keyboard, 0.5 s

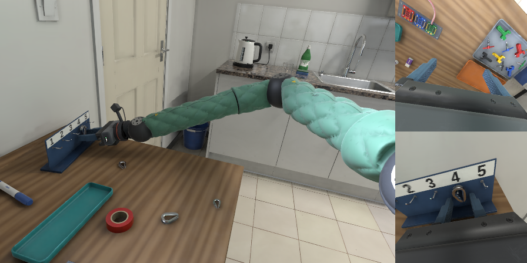R -359 422 784, -97 24 8, 9 0 100, 40. L -262 238 34, 0 100 0, 6 0 -100, 110. Camera 467, 4 42 90, 99 -10 0

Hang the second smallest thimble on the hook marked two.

R> d9
